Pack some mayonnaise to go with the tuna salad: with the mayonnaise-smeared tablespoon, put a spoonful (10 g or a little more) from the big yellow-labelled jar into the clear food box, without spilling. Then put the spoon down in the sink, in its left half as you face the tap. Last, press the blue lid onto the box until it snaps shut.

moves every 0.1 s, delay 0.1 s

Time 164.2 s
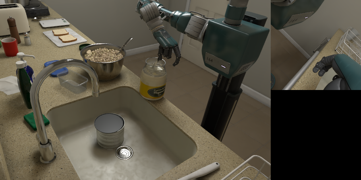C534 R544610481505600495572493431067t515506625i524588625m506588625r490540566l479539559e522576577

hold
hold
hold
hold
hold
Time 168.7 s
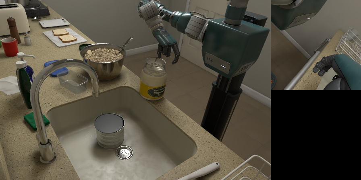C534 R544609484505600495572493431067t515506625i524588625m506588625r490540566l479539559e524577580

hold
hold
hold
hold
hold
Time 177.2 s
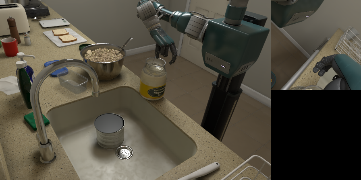C534 R541609483505600495572493431067t515506625i524588625m506588625r490540566l479539559e524577579

hold
hold
hold
hold
hold
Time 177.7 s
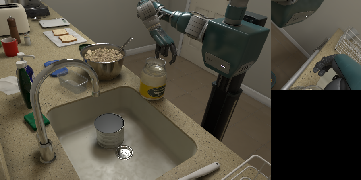C534 R541609483505600495572493431067t515506625i524588625m506588625r490540566l479539559e524577579

hold
hold
hold
hold
hold
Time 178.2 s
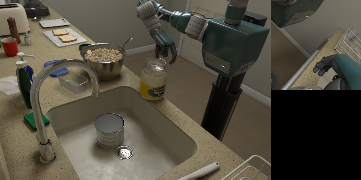C534 R541609483505600495572493431067t515506625i524588625m506588625r490540566l479539559e524577579

hold
hold
hold
hold
hold
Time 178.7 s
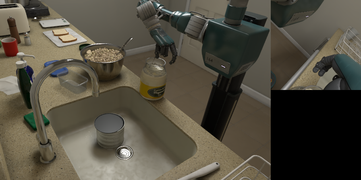C534 R541609483505600495572493431067t515506625i524588625m506588625r490540566l479539559e524577579

hold
hold
hold
hold
hold
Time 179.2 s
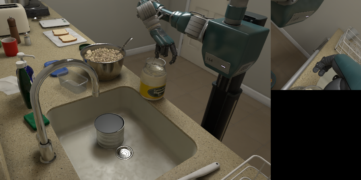C534 R541609483505600495572493431067t515506625i524588625m506588625r490540566l479539559e524577579

R503500501500496501500
R504500502501492501500
R504500503501488501500
R504500503501487501500
R505500504501486502500e495494494
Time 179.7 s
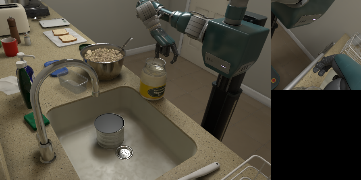C534 R542609485505600497582494443067t515506625i524588625m506588625r490540566l479539559e521576577

R505500504501486502500
R504500504501486502500
R504500504501486501500
R504500504501486501500
R504500504501487502500
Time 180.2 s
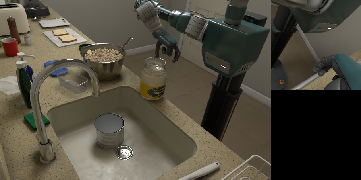C534 R543610487502600499594498466067t515506625i524588625m506588625r490540566l479539559e518573572

R503500504501488502500
R503500504500490501500
R502500502500494501500
hold
hold
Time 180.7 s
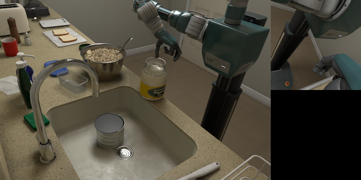C534 R543610489500600500598500479067t515506625i524588625m506588625r490540566l479539559e516572570

hold
Ri497494500m498495500
Ri497490501m497490501
Ri500494502m497493503
Ri501493502m498493503
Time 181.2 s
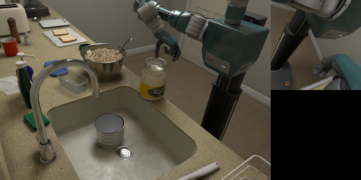C534 R543610489500600500598500479059t515506625i522580626m504581626r490540566l479539559e516572570

Ri501493501m499493502
Ri500493501m500491501
Ri499493501m500490500
Ri499492500m501490499
Ri499490499m501489498
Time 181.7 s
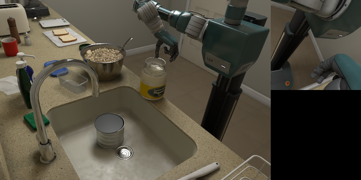C534 R543610489500600500598500479048t516506625i522570628m503568628r490540566l479539559e516572570

Ri499488498m501489498
Ri499489498m500490498
Ri499491498m500493498
Rm500496499
hold
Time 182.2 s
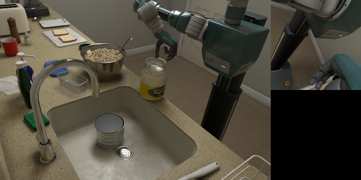C534 R543610489500600500598500479034t516506625i521555625m504555625r490540566l479539559e516572570

hold
hold
hold
hold
hold
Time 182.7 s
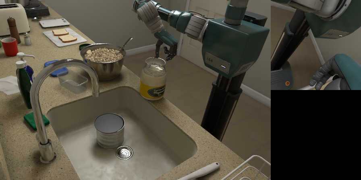C534 R543610489500600500598500479033t516506625i521555625m504554625r490540566l479539559e516572570

hold
hold
hold
hold
hold
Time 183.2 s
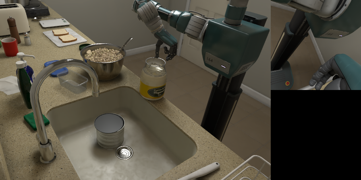C534 R543610489500600500598500479033t516506625i521555625m504554625r490540566l479539559e516572570

hold
hold
hold
hold
hold
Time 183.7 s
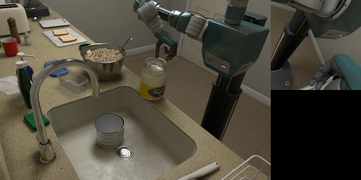C534 R543610489500600500598500479033t516506625i521555625m504554625r490540566l479539559e516572570

hold
hold
hold
hold
hold
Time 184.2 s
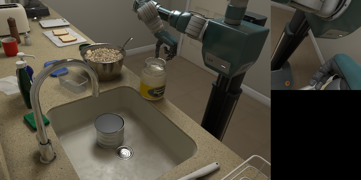C534 R543610489500600500598500479033t516506625i521555625m504554625r490540566l479539559e516572570

hold
hold
hold
hold
hold
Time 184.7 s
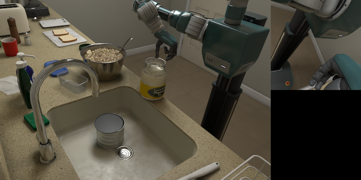C534 R543610489500600500598500479033t516506625i521555625m504554625r490540566l479539559e516572570

hold
hold
hold
hold
hold
